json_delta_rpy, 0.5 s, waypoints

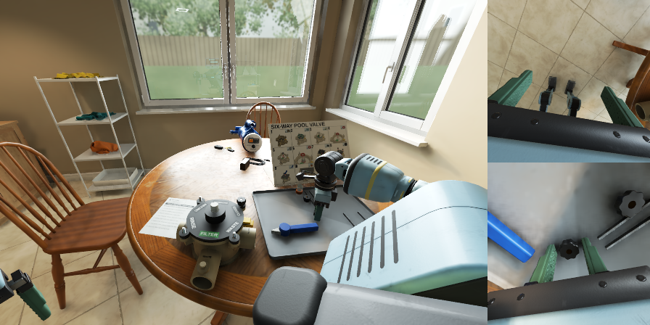R 261 -679 782, 0 0 -100, 22 -97 0, 41. L 538 30 928, 0 0 -100, 0 -100 0, 110. Base. Head -56 27. Camera 188 -76 1269, 50 -74 -45, -83 -56 0

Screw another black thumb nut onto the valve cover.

{"right": {"position": {"x": 1.1, "y": 2.0, "z": 12.9}, "grip": 0.01}, "base": {"forward": 0.1, "left": 0.0, "turn_left": 0.0}, "head": {"pan": 0.0, "tilt": -0.1}}
